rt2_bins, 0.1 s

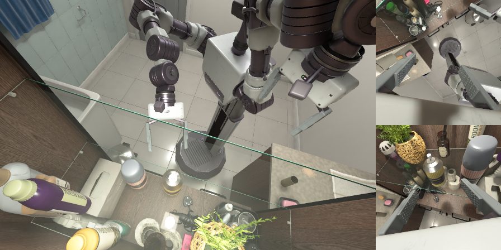R 497 245 114, 29 76 -58, 94 -35 1, 104. L 260 361 323, 0 0 -100, 0 -100 0, 104. Camera 591 450 631, -31 -41 -86, -88 47 10

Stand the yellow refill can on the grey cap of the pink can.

0 132 142 117 128 129 128 0 128 129 128 128 128 128 0
